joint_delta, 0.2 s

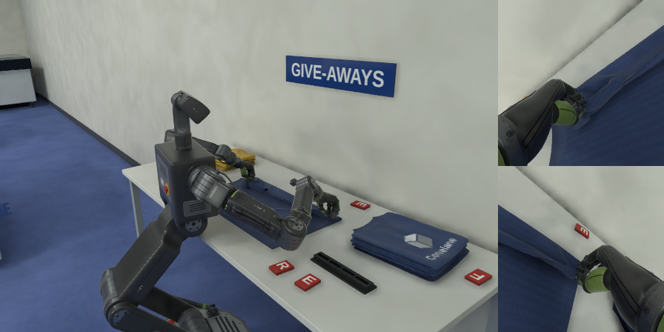R joints 54 43 -57 105 -145 67 -136, 567 -165 40, 16 3 -99, 97 19 16, 0, tips 17 48 121, 22 59 126, 5 55 124, -12 50 122, -28 51 109. L joints 65 81 -79 136 -146 69 -102, 416 312 54, 14 2 -99, -97 -20 -14, 0, tips 16 -53 119, 23 -60 126, 3 -55 124, -12 -52 121, -27 -54 110. Torso joints 338. Base. Camera -341 -1462 828, 37 87 -34, 91 -41 -3

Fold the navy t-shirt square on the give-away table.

R492509500517495502508500t504532479i497471486m500489495r500500500l500500500 L495513498510509486488500t506473480i497527488m501510495l500500500 B500500500
